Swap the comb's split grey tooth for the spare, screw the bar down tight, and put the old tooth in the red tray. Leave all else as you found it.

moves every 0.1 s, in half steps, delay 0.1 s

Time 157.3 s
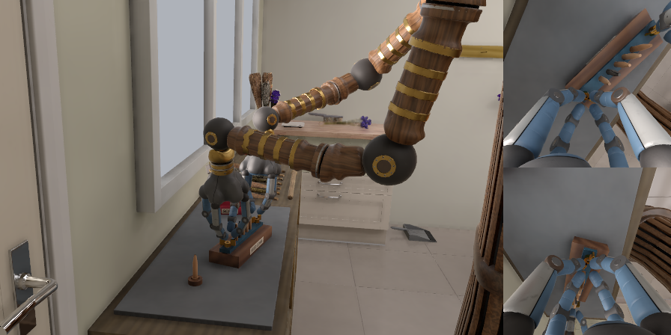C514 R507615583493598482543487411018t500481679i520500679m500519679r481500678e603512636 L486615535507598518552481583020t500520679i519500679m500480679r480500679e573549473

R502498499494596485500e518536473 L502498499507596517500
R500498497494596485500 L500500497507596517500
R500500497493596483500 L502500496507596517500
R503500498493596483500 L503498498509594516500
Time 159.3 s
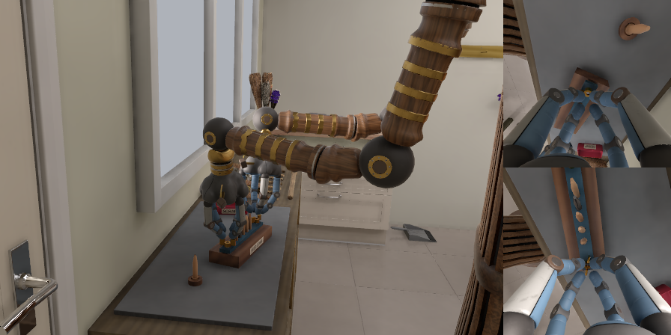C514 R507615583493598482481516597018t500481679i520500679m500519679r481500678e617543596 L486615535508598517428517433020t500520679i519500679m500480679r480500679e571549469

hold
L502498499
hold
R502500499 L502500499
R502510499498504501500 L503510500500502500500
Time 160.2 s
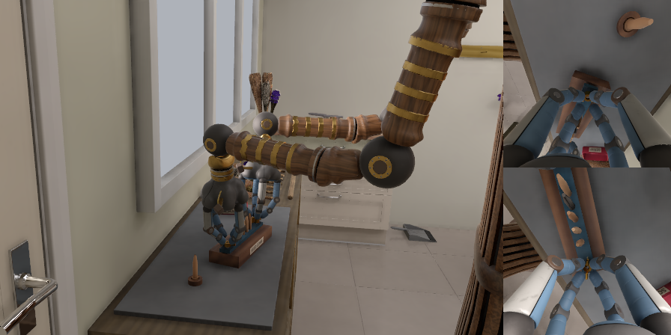C514 R507620583493598482484516597018t500481679i520500679m500519679r481500678e617543596 L486620535508598517428518433020t500520679i519500679m500480679r480500679e571549469

R502502499506422515500e494486533 L502502499495422486500
R503498500507408517500 L502500499493408483500r500501500
R503498500507404517500 L502500499491406484500
R502500499507404517500i499499500e488476545 L502498499491406484500i500499500
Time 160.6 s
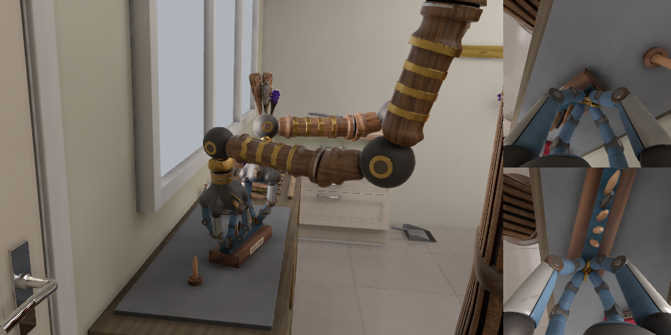C514 R507621583492598482426506567018t500481679i520501679m500519679r480499679e617540602 L486620535507598518486518403020t500520679i520501679m500480679r480499679e571549469

R502498499507404517500 L502498499493406483500r501502499
R502498499507404517500 L502498499493406483500e499498516
R502498499507406517500r501502500 L502500499493406483500
R502498499507406517500i499499499e478466549 L502498499493406483500i499499499r500502500
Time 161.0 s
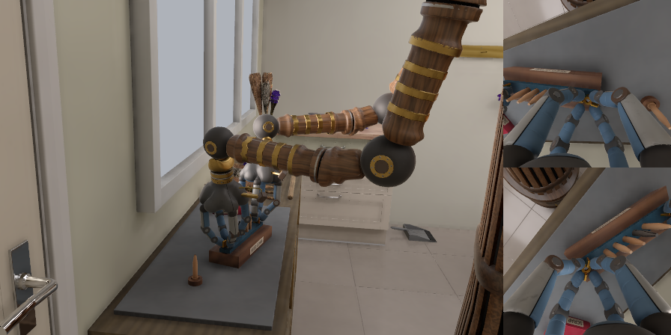C514 R507621583492598483400492501018t500481679i520500679m500519679r480499679e615535612 L486620535508598518555511417020t500520679i520501679m500480679r480500679e572549471

R502498499507404517500 L502498496493404483500i499498499
R502498499507404517500r501502500 L503500498493404483500
R502498499507406517500r501502500 L500500497493406483500r501502500
R502498499509406516500e471460542 L500498497493406483500
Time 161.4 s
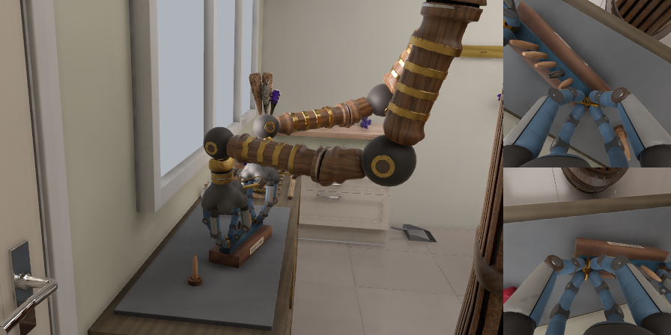C514 R507621584492598483426482435018t500481679i520500679m500519679r480500679e612528622 L486620535507598518597497474020t500520679i520500679m500480679r480500679e572549472

R500498497509404516500 L502498499493406483500
R500496497506404515500r502501499 L502498499493406483500
R502498499506404515500 L502498499493406483500i499500500
R503498498507404517500i499498500 L502498499493406483500
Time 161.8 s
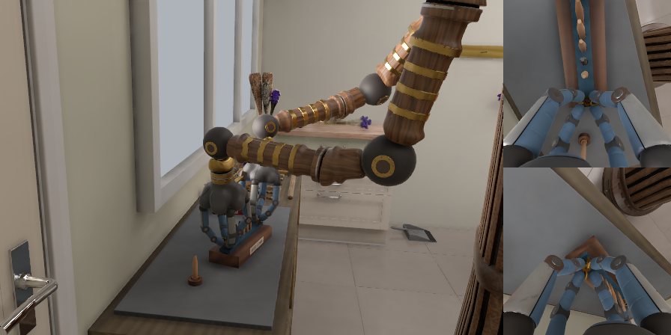C514 R507621583492598483491482402018t500481679i520500679m500519679r480500679e606520630 L486620535508598518588485544020t500520679i520499679m500480679r480501679e573549472

R503498498507404517500e471460528 L503498498491406484500
R502498499507406517500 L503498498491406484500
R502498499507406517500 L500498497493406483500
R502498499507404517500 L500498497493406483500
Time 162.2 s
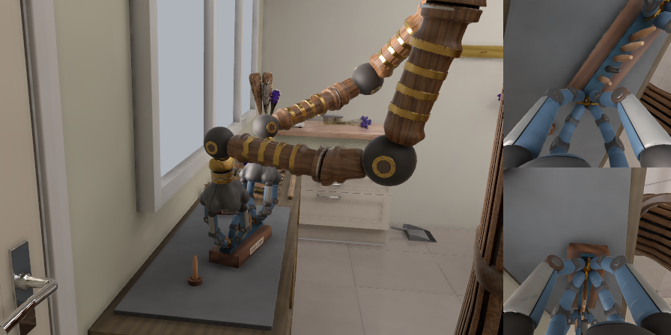C514 R507621583492598483552489416018t500481679i520500679m500519679r480501679e602513634 L486620535508598517543481588020t500520679i520500679m500480679r480501679e573549473

R502498499507404517500r501500499e466460514 L500500497493406483500r501500499
R502498499507406517500i499499500 L502500499493406483500
R502496499507406517500 L502498499491406484500
R500498497507404517500 L502498499491406484500e503498518
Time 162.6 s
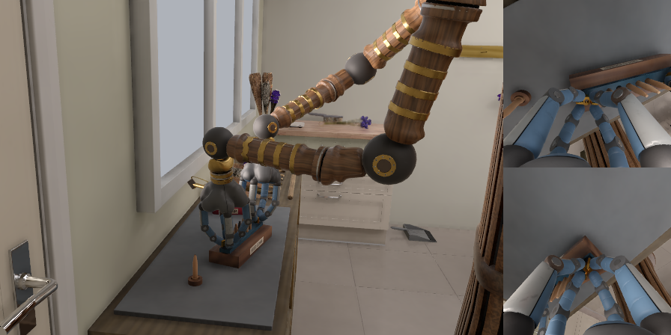C514 R507621584492598483598504480018t500481679i520500679m500519679r481500679e595503639 L486620535508598517464487592020t500520679i520501679m500480679r480500679e574548474

R500498497507404517500 L502498499493406483500r502500500
R502494499505440511500i499499499 L502496499495440489500
R502490499500494500500 L502490496500494500500i499498500
R503480498498526494500 L502478496502526506500
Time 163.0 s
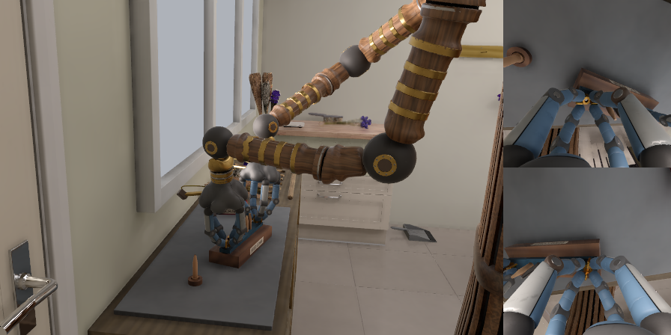C514 R507620584492598482597512522018t500481679i520500679m500519679r481500679e591499640 L486620535508598518429493570020t500520679i520500679m500480679r481500679e575549476

R503464498498536494500 L502466496502534506500r501501499
R500466497497552492500i500501500r499500500e509500506 L502468499504552509500i499500499r499500500
R500484497494576487500e514518495 L502484499506576513500i500501500
R502498499491592484500e520534486 L502498499509592516500
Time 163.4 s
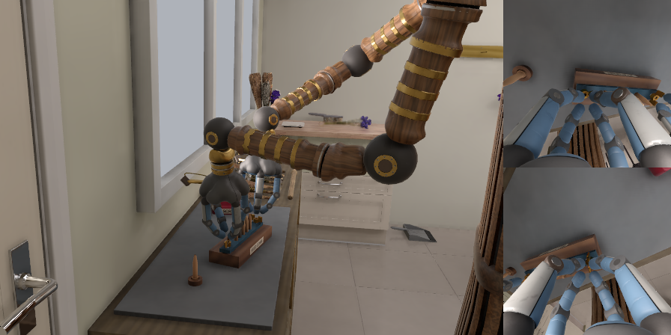C514 R507614583492598483599506489018t500481679i519499678m500519679r481501678e594498642 L486614535507598517456488589020t500520679i519499679m500480679r481500679e574549475

R502500499493596483500 L500500500509596516500
R502500496493596483500 L500500497507596517500
R502500496493596483500 L500498497508596519500
R502498499493594483500e518536477 L503498498510596518500
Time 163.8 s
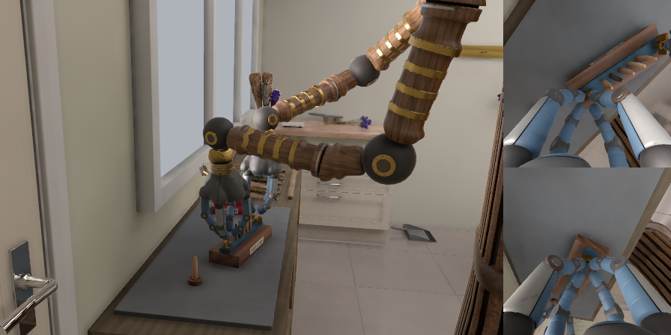C514 R507615583492598482560490420018t500481679i519500678m500519679r480500678e601509638 L486614535507598517536481591020t500519679i519500679m500480679r481500679e573549473

R502498499493594483500 L503498498509596516500
R500498497493596483500 L500500497507596517500
R502500496493596483500 L500500497507596517500
R502500499493596483500e517538471 L500498497507594517500
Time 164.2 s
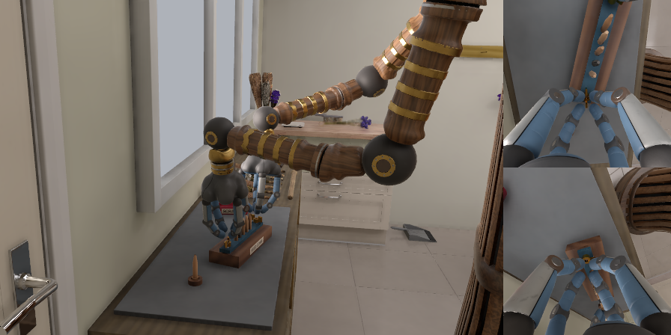C514 R507615583492598482490481402018t500481679i519500678m500519679r480500678e607518632 L486614535507598517590486542020t500519679i519500679m500480679r481500679e573549472

R502500499493596483500 L502498499509594516500
R500498497493596483500 L502498499509596516500
R502498496493596483500 L502500499507596517500
R502498499496596483500e511532460 L502500496507596517500
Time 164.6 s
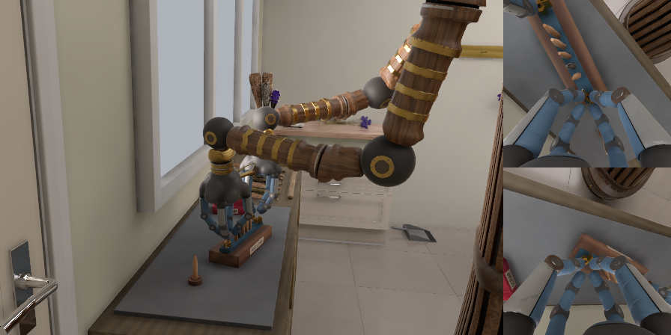C514 R507615583492598482432481429018t500481679i519500678m500519679r480500678e610524627 L486614535508598518598496480020t500519679i519500679m500480679r481500679e572549472

R500500497496594483500 L503498498509596516500
R500500497493592483500 L500498497509594516500
R503500498493592483500e509530457 L500500497507592517500
R502498499494592485500 L502498499507592517500
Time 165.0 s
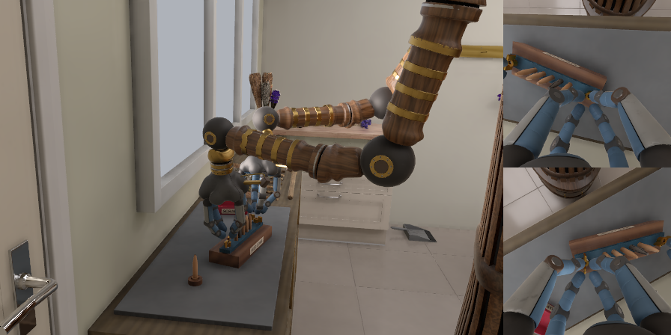C514 R507615584493598482400493502018t500481679i519500678m500519679r480500678e615534615 L486614535508598517552511415020t500519679i519500679m500480679r481500679e571549471

R500498497494592485500e505524458 L502498499507592517500
R502498496494592485500 L502498499509590516500
R503498498494590485500 L502500499509590516500
R503500498494590485500e501516463 L502500499507592517500
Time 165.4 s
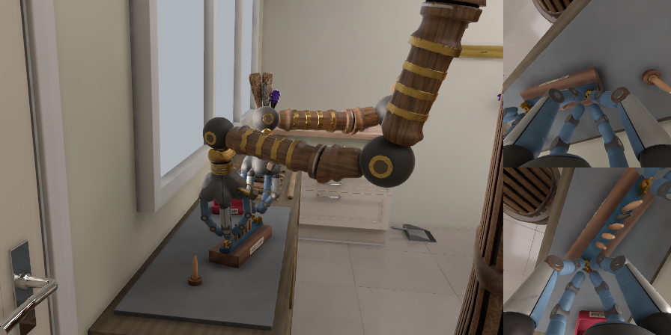C514 R507615583492598482425506565018t500481679i519500678m500519679r480500678e617540605 L486614535508598518484519403020t500519679i519500679m500480679r481500679e571549470

R502500499494592485500 L502498499507592517500
R502498499494588485500 L502498499509586516500
R502498499496562488500 L502498499505564511500
R502498499498536494500 L502498499503536508500
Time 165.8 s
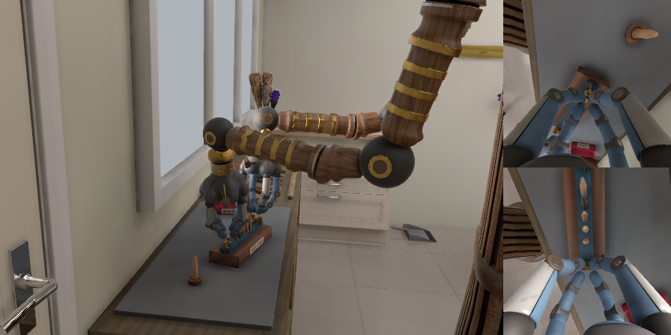C514 R507615583493598482473515595018t500481679i519500678m500519679r480500678e617542598 L486614535508598518433518428020t500519679i519500679m500480679r481500679e571549469

L502498499502516503500
R503500498500504500500
R502498499
hold
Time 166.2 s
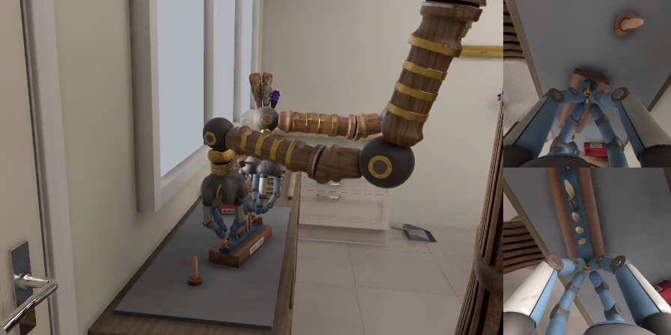C514 R507615583492598482484516597018t500481679i519500678m500519679r480500678e617543596 L486614535508598518425518437020t500519679i519500679m500480679r481500679e571549469

R502500499 L502500499
R502510499500502500500e494496509 L502510499498502501500
R500520497 L502520496500504503500
R502524499501496502500 L502524496500498500500
R503522498502484503500 L502522499500486497500
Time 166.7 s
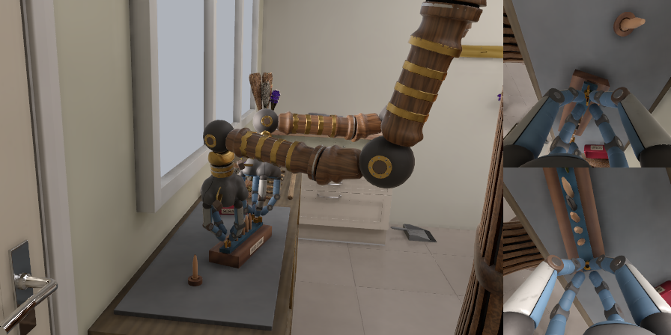C514 R507618583492598482485516597018t500481679i519500678m500519679r480500678e617543597 L486618535507598517424517438020t500519679i519500679m500480679r481500679e571549469

R502512499504452509500 L502512499497454492500
R502502499506422515500e491484536 L502502499494422487500
R502498499507408517500 L502500499491406484500
R503498500507406517500 L502500499493404483500
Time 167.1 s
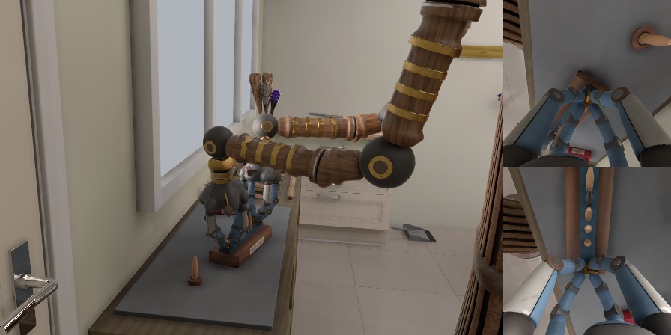C514 R507620583492598483452511587019t500481679i519500678m499520679r480500678e617541600 L486620535507598518449519416020t500520679i519500679m501480679r481500679e571549469

R502498499507406517500i501500500m502500499e486476546 L502498499493406483500m499501500
R500498497507406517500 L502498499493406483500
R502498499509404516500t500500499m502500499 L502498499493404483500e500498514
R502498499508404514500 L502500499493404483500m498501499
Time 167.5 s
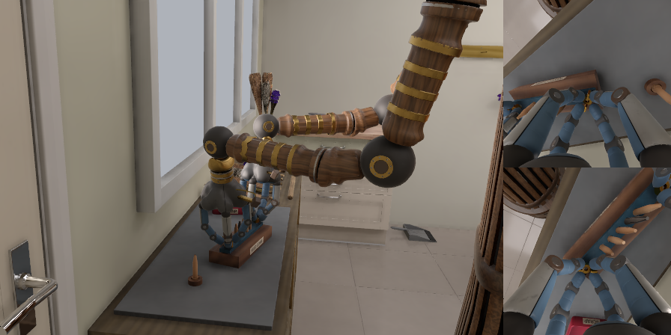C514 R507621583492598483403496525020t500480679i520500678m499520679r480500678e615536612 L486620535508598518529515406020t500520679i519500679m501480679r481500679e572549470

R502496499506406515500 L502498499491406484500
R502498499507406517500m502499500e479466547 L500498497491406484500
R503498500507406517500i499500500 L500498497493406483500
R503498500506406515500t500503498i495500497m500494497r505500497 L500500497493404483500m498501500
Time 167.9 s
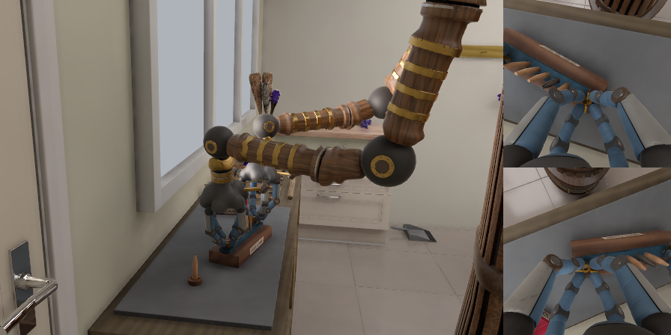C514 R507621583492598483412485455020t500480678i520500678m501520679r480500678e612529621 L486620535507598517586503448020t500520679i519500679m501480679r481500679e572549471

R502498499506406515500t500507497i490500495m499489494r510500495 L503500498493404483500
R499496498507406517500t500508496i489500494m499487493r512500494e469458536 L503498498493406483500
R500496497507406517500t500508496i490500495m500488494r511500495 L502498496493406483500m498501500
R502496499507404517500m502492496r507499497 L500498497493406483500
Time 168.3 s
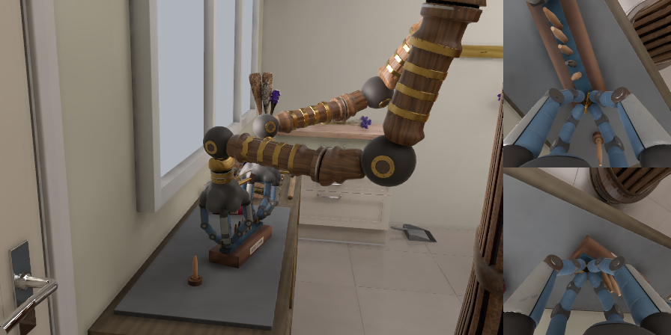C514 R507621583492598483466481408012t500483677i513500675m498515676r487501675e606520629 L486620535508598517598489518020t500520679i519500679m500480679r481500679e573549472

R503496498507404517500t500505497i495500497m503494497r505498497 L502500499491406484500
R502498499507406517500t500502499i498500499m504497499r503498498 L502500499491406484500
R502498499507406517500t500501500i499501500m504499499r502498498e464458522 L503498498494404485500
R500498497507406517500t500499500i500501500m505501500 L500498497494404485500
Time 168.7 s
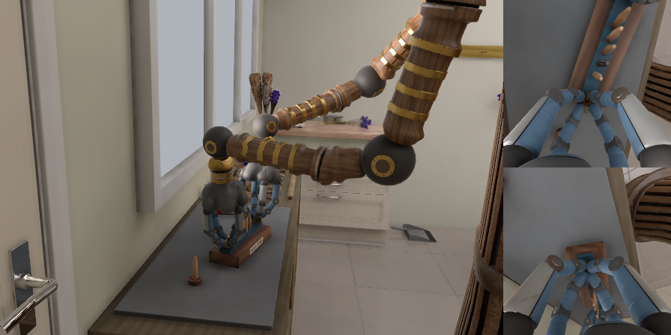C514 R507620583492598483537487408010t500484677i513499675m498515676r486501676e601512635 L486620535508598517560482578020t500520679i519500679m499480679r481500679e573549473

R500500497507406517500i501501500r501498499 L500498497493406483500
R500500497507406517500t500499500i501501501m504502501r500499500 L502498499493406483500m499501499
R502500499507406517500t500502500i499501500m504499500r502499499 L502500499491404484500
R502500499507404517500t500505498i494500498m503493497r507499497 L502498499491406484500m500501499
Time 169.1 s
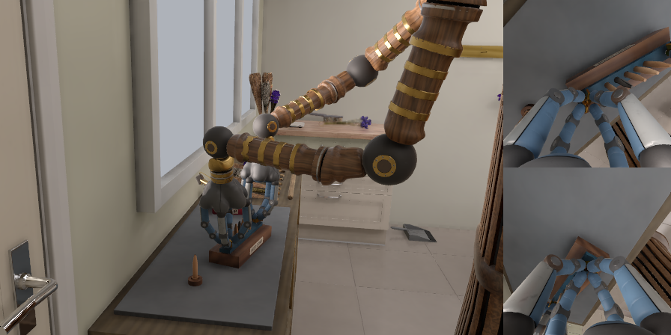C514 R507620583492598483585498448014t500482677i514500675m499517677r485500676e597506638 L486620535508598518500482598020t500520679i519500679m499480679r481500679e573549473

R500500497507404517500t500507497i493500497m503490495r509499495e467464506 L502498499493406483500e501496519
R502500496507406517500t500504498i495500498m503494497r507499497 L502498499493406483500
R502498496505440511500t500501500i498500499m503498499r503499498 L502496499495440489500
R502492496500494500500t500499500i500501500m503501500r500498500 L500490497500494500500
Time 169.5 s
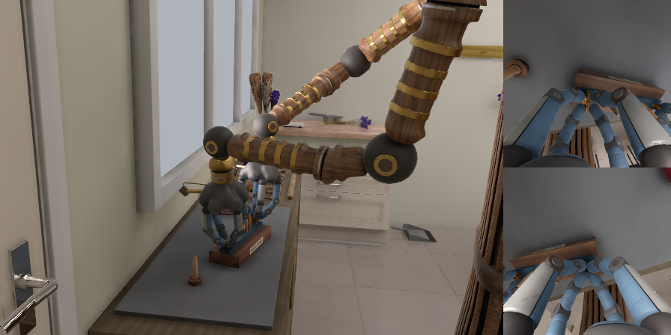C514 R507620584492598483598511517011t500484677i513499675m500515676r487501675e591498640 L486620535508598518433492574020t500520679i519500679m500480679r481500679e574548476

R499480496497528495500t500499501i501502501m502502501r498498501 L502478496502526506500
R500464497497536495500t500498501i501502501m501502501r496498502 L502466496502534506500
R503468498496552491500i502501501m498501500r496500502 L502468499504552509500
R503484498494576487500t500498501i505500503m498503502r494501503e512518496 L502484499506576513500m501500500
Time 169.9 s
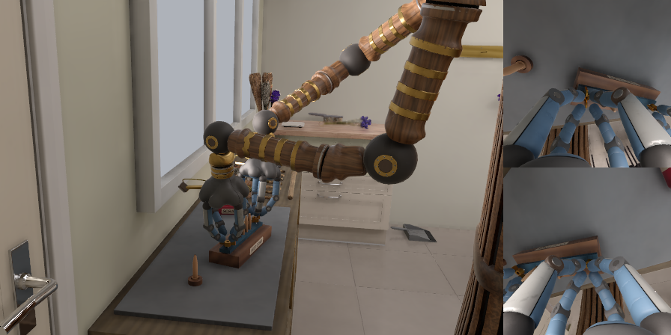C514 R507615584492598483600509504015t500482678i515500677m502517677r485499676e593498642 L486615535507598517443490582019t500520679i519500679m499481678r481500679e574548475

R502498499493590483500i505500502 L500498497508592514500
R500500500493596483500 L500500497509596516500
R500500497493596483500t500499500 L502500499508596519500
R502498496493596483500 L502500499508596519500
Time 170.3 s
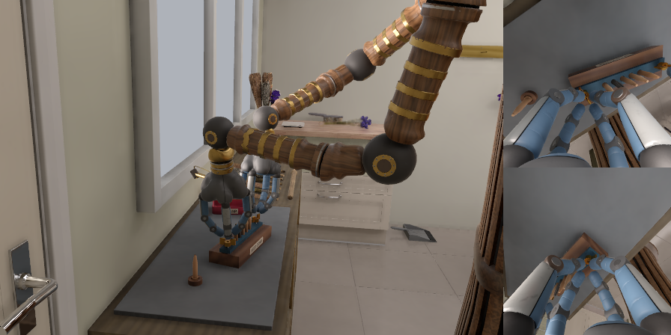C514 R507614584492598482585497447018t500481679i519500679m500520679r480500679e597503641 L486614535508598517500483598019t500520679i519500679m500481678r481500679e574549474

R503498498493596483500 L502498499509596516500
R500498497494596485500e518536477 L502498496509596516500
R500500497494596485500 L500498497507596517500
R500500497493596483500 L500500497507596517500
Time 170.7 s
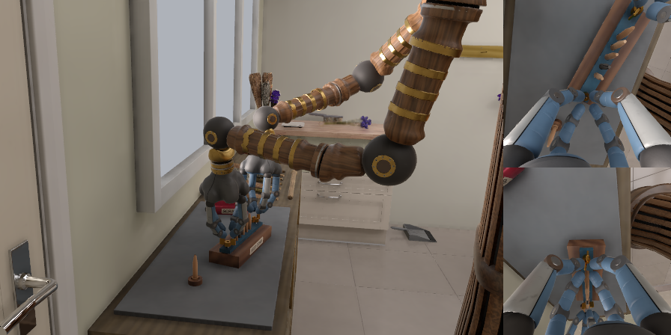C514 R507614583492598483518484403019t500480679i520500679m500520679r480500679e604514635 L486614535507598518574483565019t500520679i519500679m500481678r481500679e573549472

R502500499493596483500 L502500499507596517500
R502498499493594483500e515536470 L503500498507596517500
R502498496493594483500 L503498498509594516500
R502498496493594483500 L500498497509594516500
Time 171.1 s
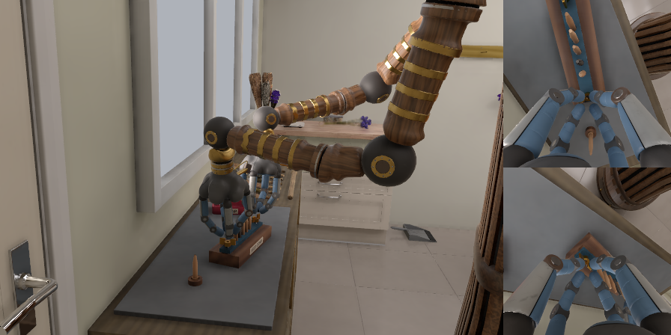C514 R507614584492598482447481417019t500480679i520500679m500520679r480500679e609523628 L486614535507598517600493497019t500520679i519500679m500481678r481500679e572549471

R502500499494594485500e514534461 L500498497507594517500
R502500499494592485500 L502498499507592517500
R502498499494592485500 L502500499506592515500
R502498499494592485500 L500500497506592515500
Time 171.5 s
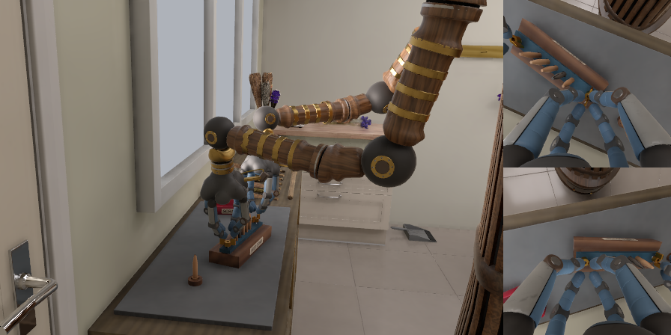C514 R507614583492598482404488474019t500480679i520500679m500520679r480500679e614531619 L486614535507598518574506433019t500520679i519500679m500481678r481500679e572549471

R500500497494592485500e506526459 L502498499509592516500
R502500496494592485500 L502498499509590516500
R503498498493590483500 L502498499507590517500
R502498499493590483500e500520458 L500498497507592517500
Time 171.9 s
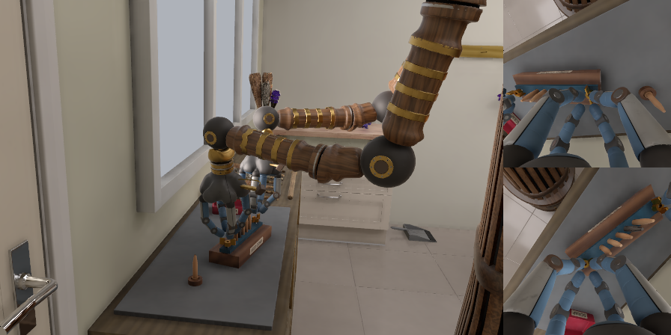C514 R507614583492598482409500542019t500480679i520500679m500520679r480500679e616537609 L486614535508598518513517402019t500520679i519500679m500481678r481500679e571549470

R500500497494592485500 L503500498507592517500
R502500499494592485500e501516463 L502500499507592517500
R503498498494588485500 L502498499508588514500
R502498499496566488500 L502496499505566511500
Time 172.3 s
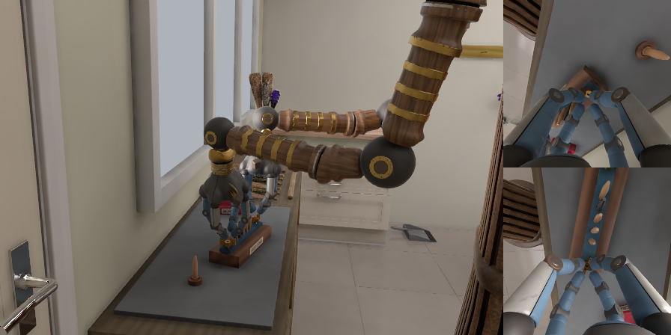C514 R507614583492598482458513590019t500480679i520500679m500520679r480500679e617541600 L486614535507598517445518419019t500520679i519500679m500481678r481500679e571549469

R500500497498538494500 L502498499503538508500
R502498499500516497500 L502500499502518503500
R502498499500504500500
R502498499
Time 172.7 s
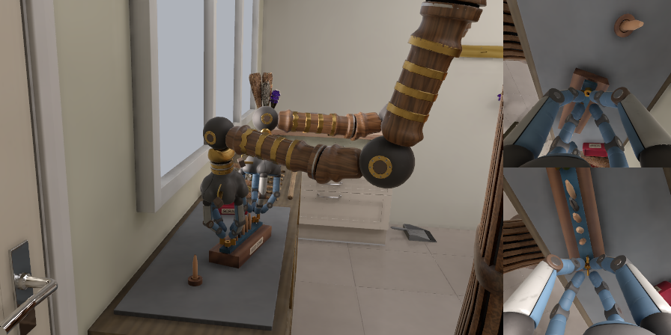C514 R507614583493598483484516597019t500480679i520500679m500520679r480500679e617542597 L486614535508598518425517437019t500520679i519500679m500481678r481500679e570549469

hold
R503500498
R502510499500502500500 L503508498
R500520500 L503520498498500501500
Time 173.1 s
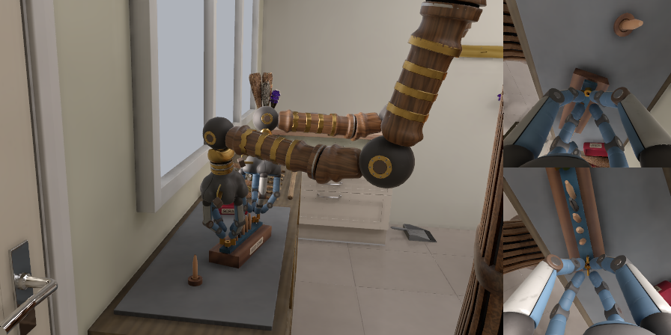C514 R507615583492598482484516597019t500480679i520500679m500520679r480500679e617542597 L486615535508598518425517436019t500520679i519500679m500481678r481500679e571549469

R500524500501496502500 L500526497498496501500
R500522500502486503500e492492513 L500522500500486500500
R502514499505464507500e492490523 L502514499497456492500
R503504500505440511500e491488529 L502504499495424486500
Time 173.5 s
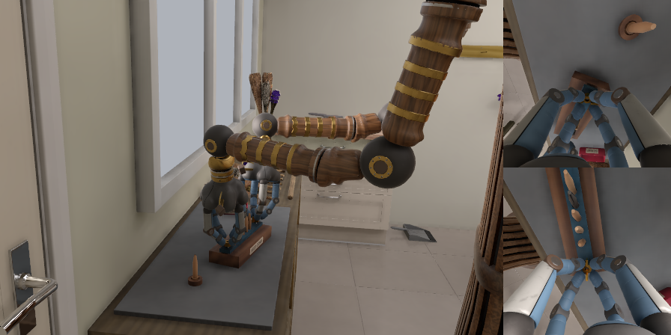C514 R507620583492598483471514595019t500480679i520500679m500520679r480500679e616542599 L486620535507598517436518425019t500520679i519500679m500481678r480499679e571549469

R502498499505426514500 L502498499494410485500
R500498500505424514500 L502498499491406484500
R502498499506426513500r501502500e488480538 L502498499493406483500
R502498499506426513500 L500500497493406483500r501502499
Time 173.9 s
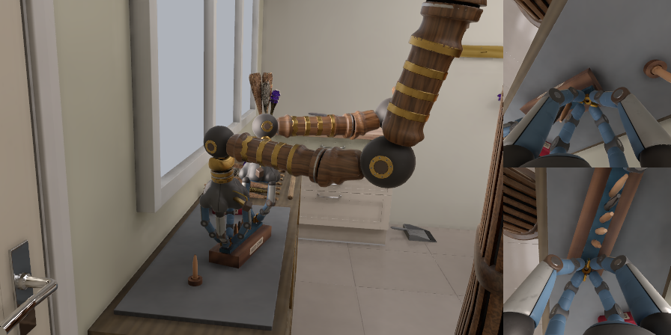C514 R507620583492598483424505564019t500480679i520501679m500520679r479499679e616539606 L486620535507598517502517402019t500520679i520500679m500481678r480499679e571549469

R501498502505424514500i499499500 L500500497493404483500
R502498499504424512500r501503500 L502498499493404483500i500500499
R502498499506426513500e483474539 L503498498493406483500r500502500e502498513
R502498499506426513500 L502498499491406484500r500502500
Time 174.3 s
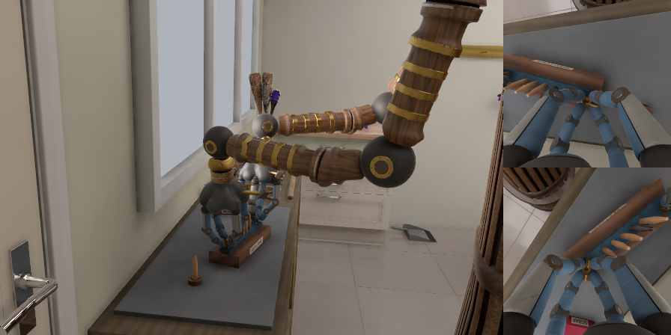C514 R507620583492598483401494513019t500480679i520500679m500520679r480499679e614534613 L486620535507598518568508428019t500520679i520501679m500481678r480499678e572549471

R502498499505424514500 L502498499491406484500
R502498499505424514500r501502499 L500498497494406485500i500499500r500502500
R502498499506426513500r502502499e478468535 L502500499494406485500
R502498499506426513500 L502500499493406483500i499498500
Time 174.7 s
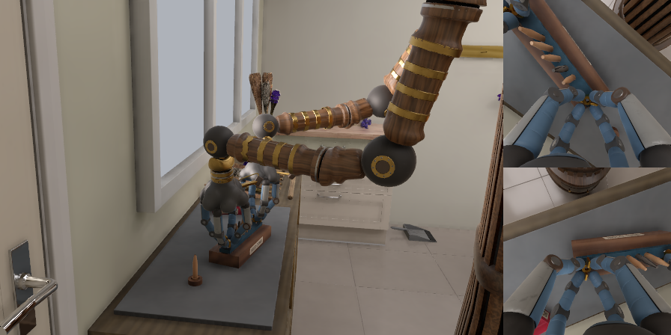C514 R507620584492598483411485457019t500480679i520501679m500520679r480500679e611529621 L486620535507598517599495490019t500520679i520501679m500481678r480501679e572549471

R502498499505424511500i499499500 L500498497493406483500
R500498497504424512500 L502498499493406483500
R502498496505426514500e478468528 L502498499494406485500r501500500
R503498498505426514500i499498499r501501499 L502498496492406486500i499498500
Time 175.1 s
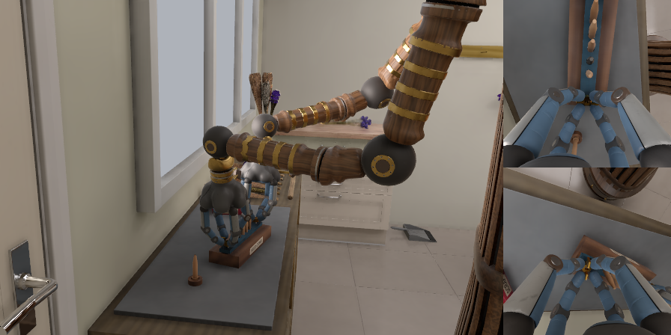C514 R507621583492598483451481415019t500480679i520500679m500520679r480501679e607522627 L486620535507598517580484558019t500520679i520500679m500481678r479501679e573549472

R502496499506424513500 L502498496493404483500i499498500
R502496499506424513500 L500500497493404483500r501499500
R502498499505426514500 L500500497493406483500
R502498499505426514500 L503498498493406483500
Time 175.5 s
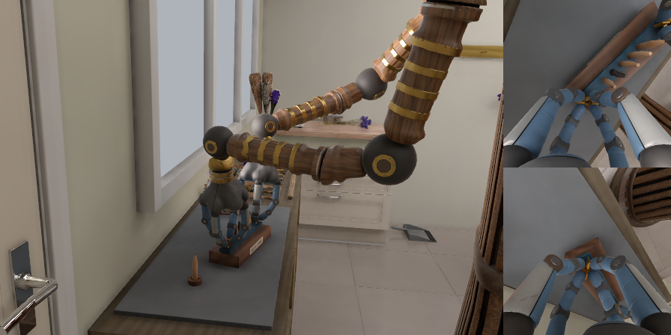C514 R507620584492598483500483401019t500480679i520500679m500520679r480501679e604517631 L486620535507598517528481594019t500520679i520500679m500481678r480501679e573548473

R502498499506426513500e472466520 L503498498491406484500
R500498497506424513500i500501500r500499500 L502500499491406484500i498498499
R500498497505424514500 L500498497494406485500i499499500
R503498498505426514500 L502498499494406485500i500501500
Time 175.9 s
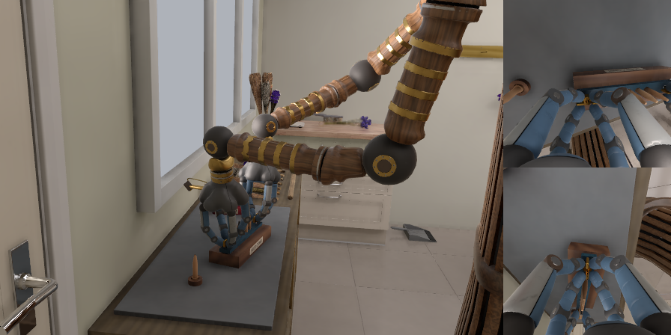C514 R507620583492598483555490417019t500480679i519499679m500520679r481501678e599511636 L486620535507598517457488589019t500520679i519498679m500481678r481500679e574549474

R503498498507446507500 L502500499491432491500
R502500496510484498500 L503500500488476501500
R499500496514512492500 L503500500486508508500
R499502496516520491500 L501502502486520508500
